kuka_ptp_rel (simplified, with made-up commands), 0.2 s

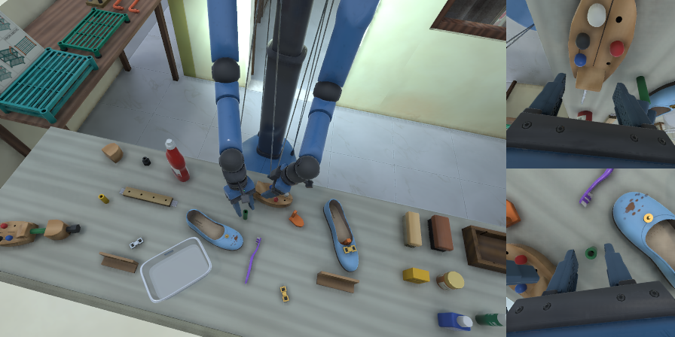R joints -25 27 56 11 -61 152, 598 72 78, 26 31 -91, 77 -64 0, 42. L joints 2 7 85 28 -91 -90, 482 124 83, 1 -47 -88, 100 3 0, 72. Torso joints 842. Base. Camera 941 181 980, -49 -13 -86, -34 94 5

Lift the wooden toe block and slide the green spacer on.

R: PTP_REL {A1 -0.09, A2 0.98, A3 -3.77, A4 0.26, A5 2.77, A6 -0.55}
L: PTP_REL {A1 -2.21, A2 0.62, A3 -3.25, A4 -0.02, A5 2.84, A6 -0.11}
